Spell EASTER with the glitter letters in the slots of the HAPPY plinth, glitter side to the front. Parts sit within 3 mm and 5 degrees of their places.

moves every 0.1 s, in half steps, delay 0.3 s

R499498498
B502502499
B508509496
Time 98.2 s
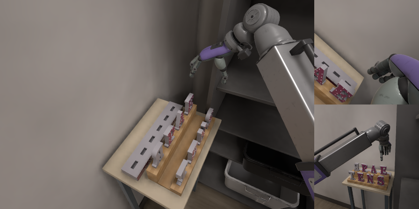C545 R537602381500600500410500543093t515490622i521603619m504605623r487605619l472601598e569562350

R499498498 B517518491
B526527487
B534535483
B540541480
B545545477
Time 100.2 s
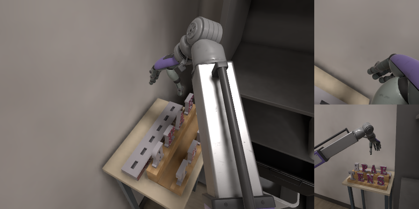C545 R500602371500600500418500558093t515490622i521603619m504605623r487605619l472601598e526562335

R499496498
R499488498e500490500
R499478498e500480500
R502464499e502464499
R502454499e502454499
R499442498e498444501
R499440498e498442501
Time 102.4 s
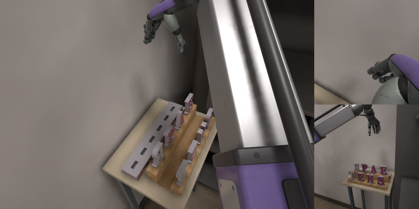C545 R500562371500600500418500558093t515490622i521603619m504605623r487605619l472601598e526523335

hold
hold
hold
hold
hold
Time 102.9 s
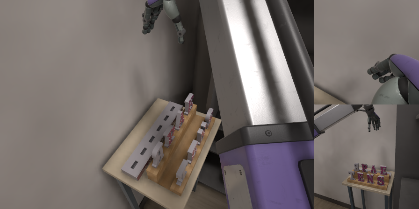C545 R500555371500600500418500558093t515490622i521603619m504605623r487605619l472601598e526516335

hold
Ri501500500r500493502l500499501
Ri502500500m501500500r500469502l501484506
Rm502500500r502439485l505455503
Ri502500500m502500500r503436461l508439485
Rr502456457l508449470
Rr501483470l506473472
Rr501498491l503491483
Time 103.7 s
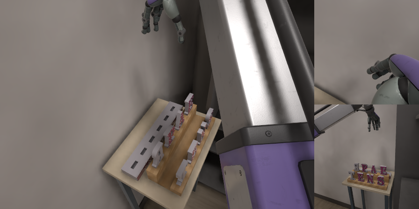C545 R500555371500600500418500558093t515490622i523603619m505605623r489575622l473585605e526515335

Rr501499496l502497492
R504508494t500504500i500497501m500497500l502498494
R507524486t500507500i500494502m500493500
R514550472500498500500t500510500i500491503m500490500
R521574461500496500500t500511500i500492502m500489500
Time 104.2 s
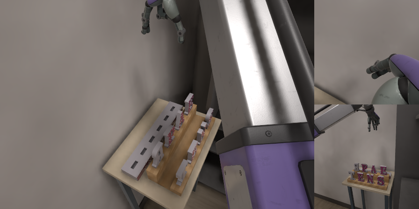C545 R500555371500600500418500558093t515490622i524603619m506605623r491532579l480533573e526516335

R528592452500496500500t500511500i500491502m500489500
R529600449500496500500t500511500i500491501m500489500
R529602449t500510500i500490501m500488500
R529602449500496500500t500508500i500489500m500488500
R529600449t500506500i500489500m500488500
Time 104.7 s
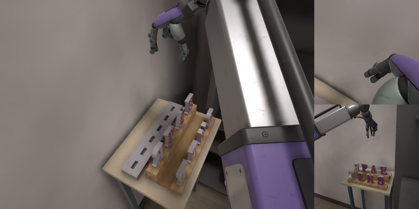C545 R505571363500600500417500556071t515505622i524591622m506591623r491531578l481532571e531532326

R528600447499496498500t500505500i500489500m500489500
R528602447499496498500t500505500i500495500m500495500
R529602449499496498500t500506500i500495500m500496500
R527602450500496500500t500507500i500496500
R527600450500496500500t500501499i499497500m500496499
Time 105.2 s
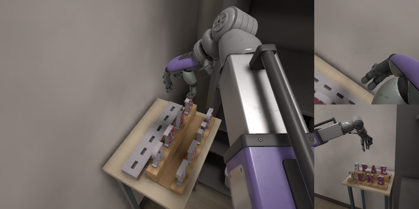C545 R512597351500600500416500554043t515516622i524575623m506573623r491531578l481532571e537554313

R528600452499496498500t501517495i499488498m500489497r500499497l502500497
R526598452499496498500t500501500i500499500m501500500r499500500l501500500
R521586461t500504500i500498500m501500500r500501500
R512564478500498500500t499495502i500505501m500506502r500501501
R505538491
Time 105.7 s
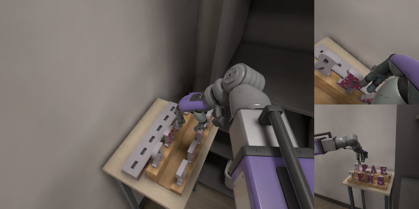C545 R518619340500600500414500551030t515523621i523569623m506568622r491531577l481532570e541571304

R501516497
Rm500501500
hold
hold
hold
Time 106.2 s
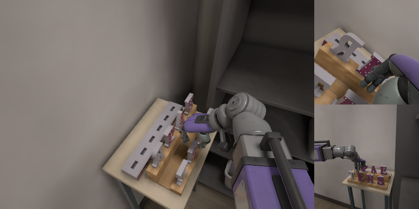C545 R521634335500600500413500550030t515525622i523570623m506570623r491532578l482532570e543583299

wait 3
R497512499t500504500i500496500m500496500
R497526499t500507500i500493500m500493500
R498534501t500510500i500490499m500490500
R500528500t500510500i500494499m500495500
R500516500t500504500i500495499m500494500
Rt500500499i500502500m500499499
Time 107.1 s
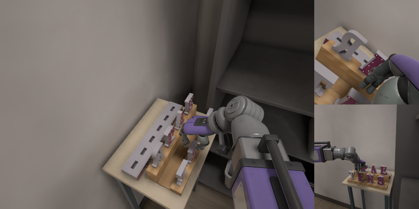C545 R520637335500600500413500550022t515529622i523565623m506566623r491532578l482532570e543585299

Rt501505498i500498500m500496498r500499499l501500499
Rt502512495i499496499m500494497r500499496l502499497
R499500498t502515495i499494499m500493497l502499496
Rr500499496l502499496
Ri499493498m499492497r500499496l502499496
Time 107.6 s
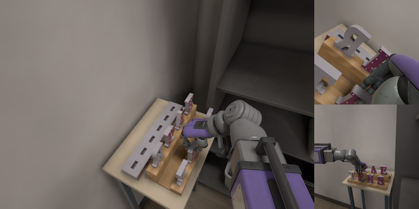C545 R520640335500600500413500550013t515534622i523561623m506561623r492531577l482532569e543588300

Rr500499496l501499496
Rt501513495r500499496l501499496
R500488500r500499496l501500496
R500466500r500499496
R497434499
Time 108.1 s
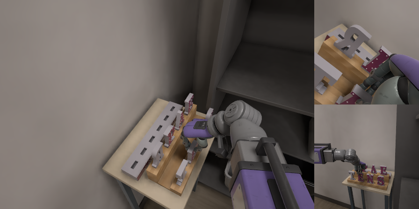C545 R520640335500600500413500550011t515534621i523561622m506560622r492530572l483530563e543588299

R490404498r500499496l500501498
R479388496
R465386493r500500496l500501498
R445394488
R427408485
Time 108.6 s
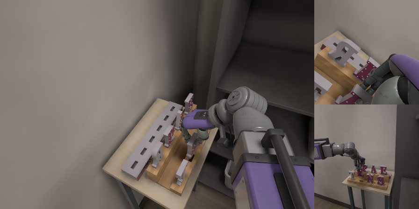C545 R519623335500600500413500550011t515534621i523561622m506560623r492528567l483530558e542574299

R407426480r500500497
R395444477
R388464475
R382482478
R386508481
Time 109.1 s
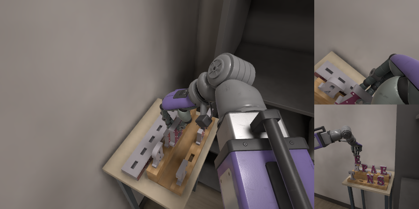C545 R503603332501600500413500550011t515534621i523561622m506560623r492529565l483531557e531559297

R394538484
R414570492
R442596502
R464610508
R477614512
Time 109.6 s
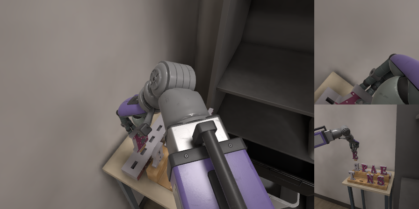C545 R476605327501600500413501550011t515534621i523561622m506560623r492529564l483531557e509558293

R483598511
R488572507
R493542503500500500500t500513495
hold
hold
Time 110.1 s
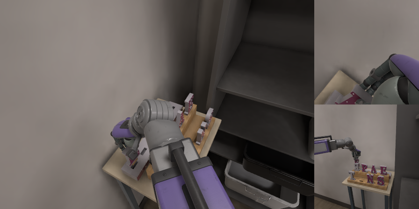C545 R468631329500600500413500550011t515534621i523561622m506560623r492529564l483531557e501580295

R502500499
hold
hold
hold
R502500499
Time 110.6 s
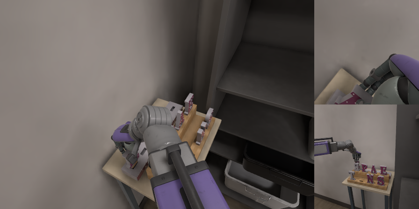C545 R467633329500600500413500550011t515534621i523561622m506560623r492529564l483531557e500582295

R501504502503498501500
R501508502
R501510502
R502510499
R502510499
R499510498
R500510500
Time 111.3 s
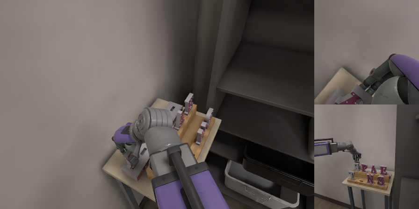C545 R467635330500600501413500549011t515534621i523561622m506560623r492529564l483531557e501584295

R500510500
R502512499
R501512497
hold
hold
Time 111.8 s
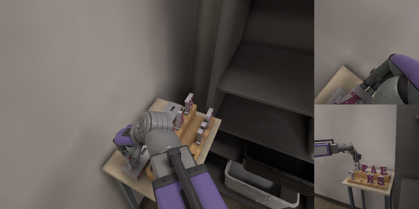C545 R467638330500600501413499549011t515534621i523561622m506560623r492529564l483531557e501586295

hold
Rt500509497i500496499m500495498r500500499
R500498500t500503500i500499500m500499500
Rt500499500i500501500m500501500r499500500
R500496500r499500500
R500494500i500501500m500501500r500500499
R500490500t500499500i500501500m500501500r500500499
R500480500t500497500i500503500m500503500
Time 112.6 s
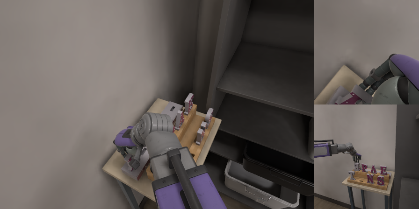C545 R467639330500600501413500549014t515533622i523562623m506562623r492528565l483531557e501587295

R503468501t500492500i500508500m500508500r500500503l500500502
R515448511r500501506l500500509
R532432526l500500506
R555444544i500501500r499503507l500501509
R575466560r499502507l500501506
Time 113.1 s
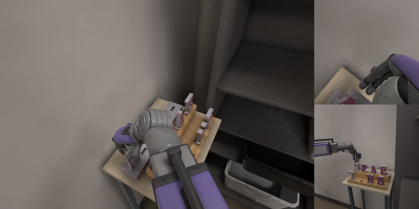C545 R468633330500600501413499549027t515526622i523569623m506569623r492529567l483531559e501582295

R583482569l500501506
R586486570
R585486569499502498500i500501500r500500502l500501502
R585486569r500500501l500501502
R585486569
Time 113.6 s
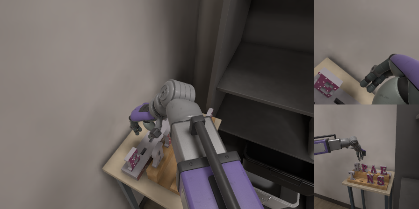C545 R485624344499600501413499549031t515524622i523570623m506570623r491531577l482532569e515575309

R582486567
R582488566500500500500
R575492560
R552506541
R526518522
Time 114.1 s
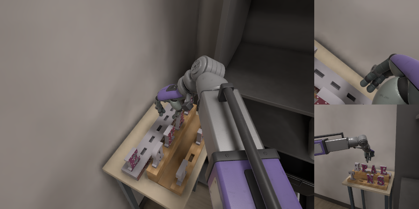C545 R505621361500600500413500549031t515524622i523571623m506570623r491531578l482532570e531572325

R509518507
hold
R499500498
hold
hold
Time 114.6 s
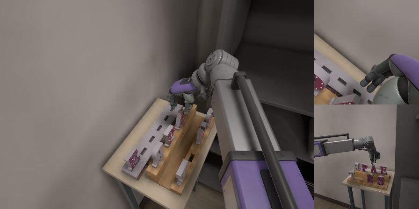C545 R513623367500600500413500549031t515524622i523571623m506570623r491531578l482532570e538574331

hold
R499508498t500501500i500501500m500498499
R499522498t500505500i500497500m500494499
R500538500t500508500i500494500m500491500
R500546500t500511500i500490500m500490500
R499536498t500509500i500491499m500496500
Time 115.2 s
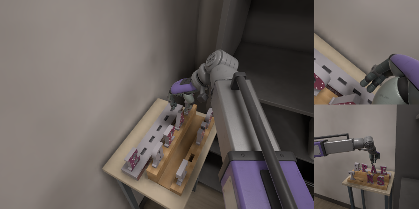C545 R513624367500600500413500550031t515524622i523571623m506570623r491531578l482532570e537575331

R499520498t500503500i500496500m500496500
R499506498t500497500i500497500m500501500
Rt501503498i500501500m500497499r500500499
Rt502510496i499498499m500496498r500499496l501500498
Rt502516494i499496499m499492497l502499496
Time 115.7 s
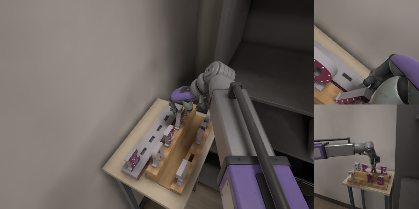C545 R513632367500600500413500550013t514533622i524562622m506562623r491531578l482532570e537582331

Ri499494498r500499496
Rt501513496r500499496l502499496
Rm500492497r500499496l501499496
R501488497r500499496l501499496
R499472498r500499496l501499496
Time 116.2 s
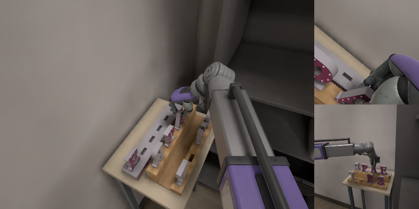C545 R513633367500600500413500550011t515535621i523562622m506560623r492530575l483531566e537582331

R499446498r500499496l501500496
R494420496
R485404489r500499496
R467404479r500499496l500500498
R447420466
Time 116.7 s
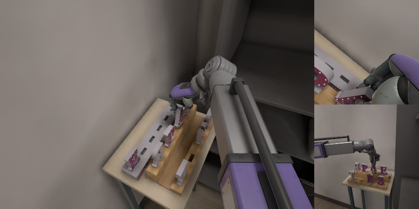C545 R512623367500600500413500550011t515535621i523562622m506561623r492529569l484530559e537574331

R427450455
R415480447t500512496r500500497l500501499
R410506445
R412526446
R415540447
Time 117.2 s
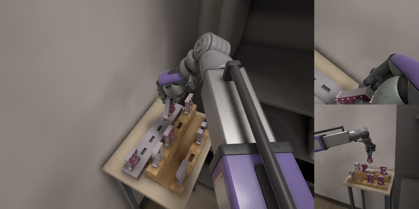C545 R499608358500600500413500550011t515535621i523562622m506560623r492528566l483530557e525561323

R426556453
R440576460r500501498
R461588473
R479590485
R491580495
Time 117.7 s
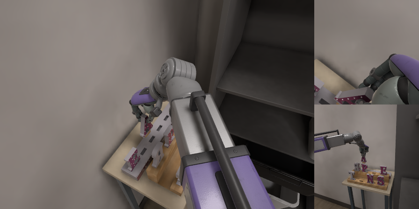C545 R481617347500600500413500550011t515534621i523561622m506560623r492528565l483531556e512567313

R499558498
R502532499
hold
hold
hold
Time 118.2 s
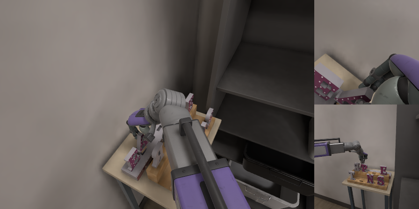C545 R477636345500600500413500550011t515534621i523561622m506560623r492529564l483531556e508584310

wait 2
R499502498502498499500
R497506497504494498500
R497508497
R499510498
R501510497
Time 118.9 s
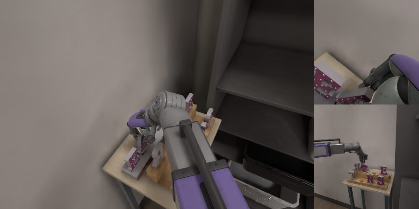C545 R476637345500600501412500548011t515534621i523561622m506560623r492529564l483531556e507586309

R502512499
R500512500
R500512500
R499510498
R501510497
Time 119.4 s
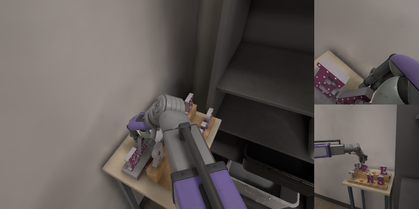C545 R476640345501600502412500547011t515534621i523561622m506560623r492529564l483531556e507588309

R502508499
hold
R500500500
hold
hold
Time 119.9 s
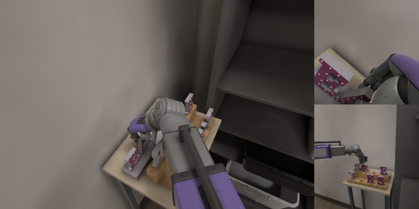C545 R476642345500600502412500547011t515534621i523561622m506560623r492529564l483531556e507590309

Rt500508497i500497499m499494497
R500498500t500502499i500499500m500498499r500500499
Rt500499500i500501500m500501500r500500501
R500496500r499500500
R501494497i500501500m500501500r500500499
R501490497t500499500i500501500m500501500r500500499
R501480497t500497500i500503500m500504500
R500464500t500491500i500508501m500508500r500500503l500500502
R503436501t500493500i500508501r499501506l500500508
R510412504l500499509
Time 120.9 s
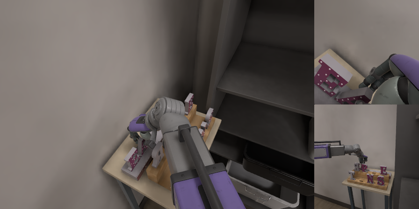C545 R476641344501600502412500547016t515532622i523563622m506563623r492529564l483531556e507588309

R532406515i500502500r499502509l499501507
R556418526l500500503
R581454538498502501500i500499500r500502506l500501502
R596484542l500501506
R601508545
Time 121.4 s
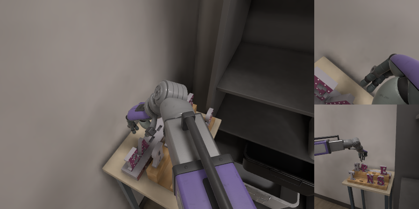C545 R480624346501600502412500547031t515525622i523571623m506570623r492530573l482531564e512573312

R602516546499502498500
R602518546
R601518545
R601518545
R602520546500502500500
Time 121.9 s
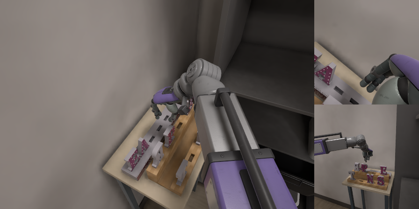C545 R501621356500600501412500548031t514525622i523571623m506570623r492532578l482532570e527573320

R602520546
R598520543
R596520544499502498500
R588520539
R561526527
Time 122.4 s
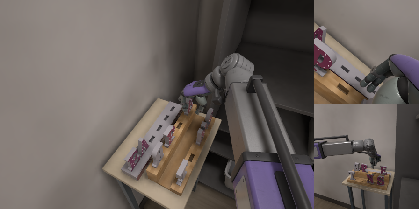C545 R525626367500600500413499549031t514525622i523570623m506570623r492532578l482532570e548577331

R531528513
R510520502
hold
R499500498
hold
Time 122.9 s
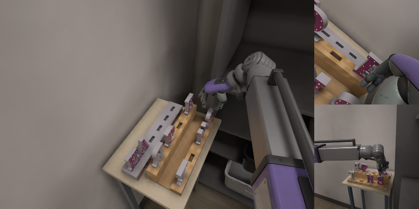C545 R543633375500600500413500550031t514525622i523570623m506570623r492532578l482532570e564583340

hold
R499512498t501503500i500494500m500496500
R499526498t500506500i500491499m500493500
R499532498t500509500m500490500
R497526499t500510500i500493499m500495500
R497514499t500503500i500497500m500494500
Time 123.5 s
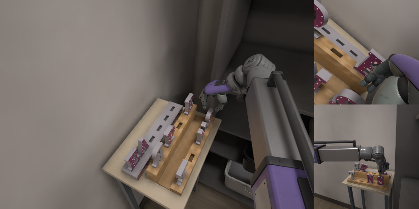C545 R544635375500600500413500550027t515526622i523568623m506569623r492532578l482532570e564585340

Rt500498500i501500500m500499500
Rt501504498i499500500m500496498r500499499
R499500498t502511496i499498499m499495497r500499496l501500497
Rt502516495i499495499m499493497l502499496
Rt501514495r500499496
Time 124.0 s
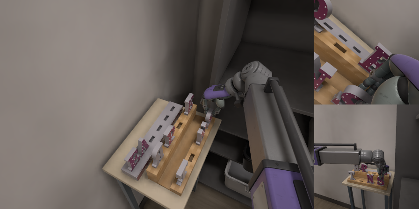C545 R543640375500600500413500550015t515531622i524561623m506561623r492532578l482532570e563588340

Ri499494498m500493497r500499496l502499496
Ri499493498m500492497r500499496l501499496
Rr500499496l501499496
R499488498r500499496l501499496
R499470498r500499496
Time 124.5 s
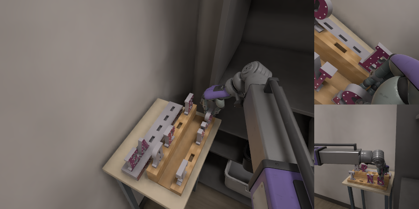C545 R543640375500600500413500550011t515535621i523562623m506560623r492530574l483531565e563588340

R495446498
R488420496r500499496l500501498
R465416489
R438426480r500499496
R411454474r500500496l500501499
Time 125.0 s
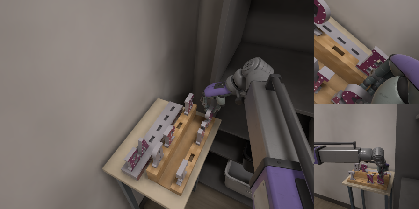C545 R543633375500600500413500550011t515534621i523561622m506560623r492529569l484530560e563581340

R402482472
R394500470
R392506469
R394506469
R394506469
